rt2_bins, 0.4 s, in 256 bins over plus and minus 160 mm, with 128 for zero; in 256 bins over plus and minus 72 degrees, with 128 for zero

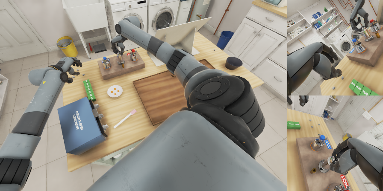R 728 -358 140, 0 2 -100, 93 38 1, 20, tips 16 29 123, 25 66 124, 6 65 123, -13 40 64. L 745 -80 147, 33 -33 -89, -62 63 -46, 32, tips 17 -23 124, 26 -71 125, 6 -71 124, -15 -71 121. Base. Head -40 57. Camera 104 -47 635, 42 -36 -83, -65 -76 0

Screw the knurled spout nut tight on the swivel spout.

0 128 128 127 128 130 53 242 128 130 127 128 126 128 128 126 127 128 128 125 128 128 128 128 128 128 171 128 128 128 128 128 128 128 128 128 128 128 128 128 128 128 128 128
